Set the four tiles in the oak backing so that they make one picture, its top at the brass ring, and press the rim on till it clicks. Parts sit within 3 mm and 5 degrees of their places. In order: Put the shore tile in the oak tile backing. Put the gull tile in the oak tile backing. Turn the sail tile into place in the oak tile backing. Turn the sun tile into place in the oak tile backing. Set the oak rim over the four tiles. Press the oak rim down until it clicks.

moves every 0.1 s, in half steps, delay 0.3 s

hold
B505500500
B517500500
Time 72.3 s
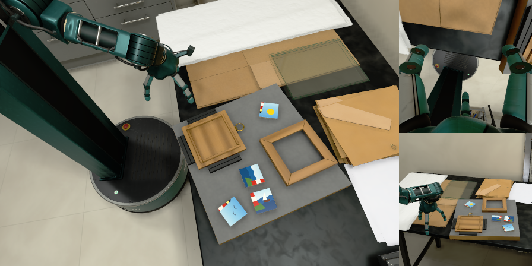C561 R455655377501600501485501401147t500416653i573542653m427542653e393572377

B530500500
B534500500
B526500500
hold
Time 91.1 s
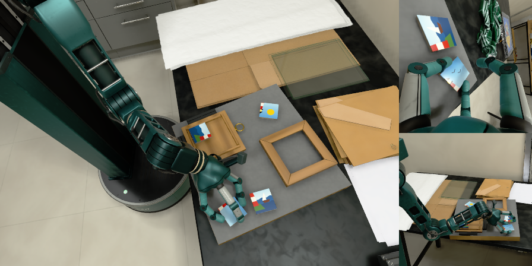C561 R500659278546559433445460427056t500462652i528516651m466520652e425637353

R498498499
R499486502
R499468509
R499452522500502500500
R497456552500506500500
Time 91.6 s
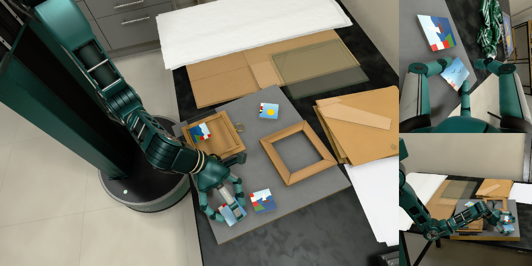C561 R500659278545559434445460427054t500462652i525515650m466520652e425637353

R495468578501510498500
R495484595501512498500
R495492598500512497500
R495498598500512497500
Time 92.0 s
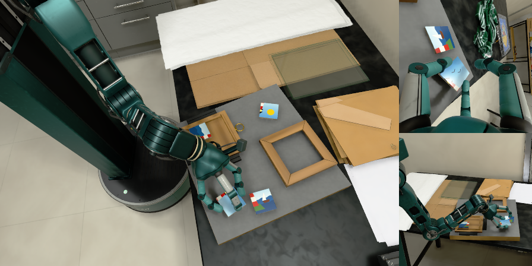C561 R500651285544560433443460428054t500462653i525515650m466519652e425638355

R494498600502512497500
R492500599502512497500
R495502595501512498500
R496506584501510498500
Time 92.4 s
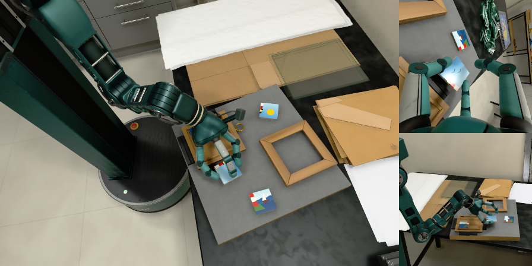C561 R498650305539559429436461433054t500462653i525515650m466519652e420641366

R496510566501508498500
R497512542
R500512524500502500500
R500508510
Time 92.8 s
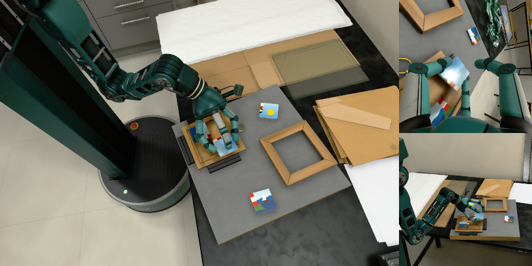C561 R497650323534559427431463438054t500462653i525515650m466519652e413643374

R499506504
hold
hold
hold
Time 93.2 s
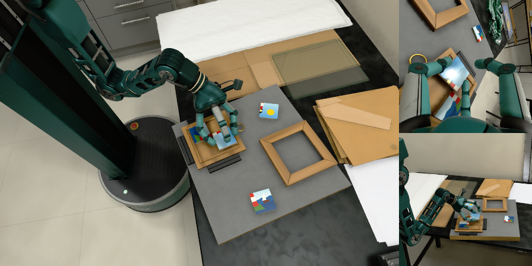C561 R497652328532559426429463439054t500462653i525515650m466519652e410643376

R502506501
R502510501
R500514500
R500514500
R500512500
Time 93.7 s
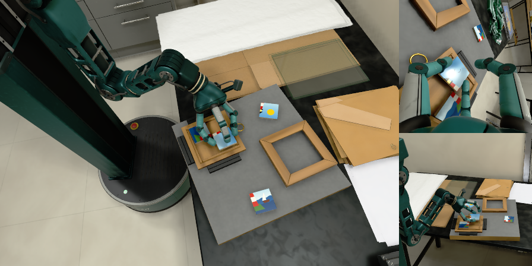C561 R497653328533559426430463439054t500462653i525515650m466519652e410643376

R500508500
hold
hold
hold
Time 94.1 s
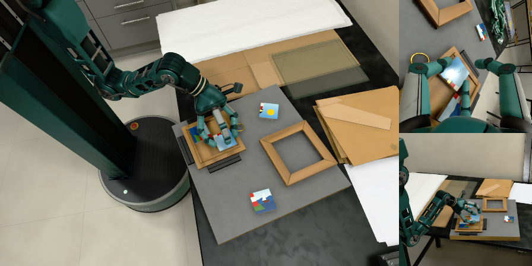C561 R497656328533559426430463439054t500462653i525515650m466519652e409643377

R499502502t500503499m504498499
Rt500501500m500500501
Rt500499500i501501500m499500500
R500496500t500498500i502501500m499501500
R500488497t500498500i503502500m499501499
R503478492t500497500i503502500m498501500
